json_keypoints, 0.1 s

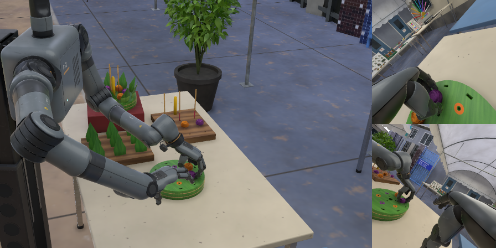R 470 -165 172, 29 41 -87, 66 57 49, 96, tips 17 -13 122, 29 106 123, 6 107 125, -18 107 121. L 526 89 59, 0 -1 -100, -100 -2 0, 28, tips 17 -24 123, 26 -69 124, 6 -69 124, -14 -43 56. Base. Camera 547 -1357 1038, -3 88 -47, 100 5 3
{"right": {"points": [435.7, -214.2, 276.4, 432.2, -198.4, 144.1, 508.7, -132.1, 200.8], "thumb": [16.9, -12.8, 121.9], "index": [29.1, 106.0, 123.5], "middle": [5.6, 107.1, 124.6], "ring": [-18.0, 106.9, 121.1]}, "left": {"points": [526.2, 89.8, 179.0, 502.1, 88.2, 59.0, 550.2, 88.9, 59.0], "thumb": [16.8, -24.5, 123.4], "index": [25.5, -68.9, 124.4], "middle": [5.6, -69.3, 124.2], "ring": [-13.5, -42.5, 56.3]}, "base": [0.0, 0.0, 0.000]}

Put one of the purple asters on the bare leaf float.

{"right": {"points": [435.7, -214.0, 276.4, 432.2, -198.3, 144.1, 508.7, -132.0, 200.8], "thumb": [16.8, -12.7, 121.9], "index": [29.1, 105.9, 123.5], "middle": [5.6, 107.0, 124.6], "ring": [-18.0, 106.8, 121.1]}, "left": {"points": [526.2, 89.9, 179.0, 501.4, 88.3, 59.0, 551.1, 89.1, 59.0], "thumb": [16.9, -23.9, 123.4], "index": [25.5, -70.3, 124.3], "middle": [5.6, -70.7, 124.2], "ring": [-13.4, -42.2, 56.6]}}
